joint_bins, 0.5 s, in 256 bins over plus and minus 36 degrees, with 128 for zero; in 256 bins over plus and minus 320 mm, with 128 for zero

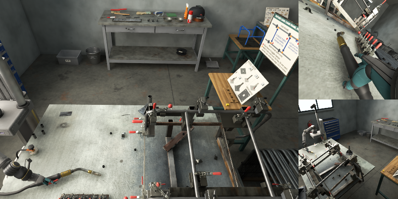R joints -18 91 49 54 -25 22 -32, 426 467 15, -21 13 -97, 36 93 5, 47, tips 4 24 104, 22 121 81, 3 45 95. Torso joints 571. Base. Camera 980 1083 1198, -76 2 -66, 0 100 3

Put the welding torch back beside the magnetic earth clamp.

128 126 127 130 128 127 129 195 133 128 129 128 128 128 128 127 130 128 128 128 128
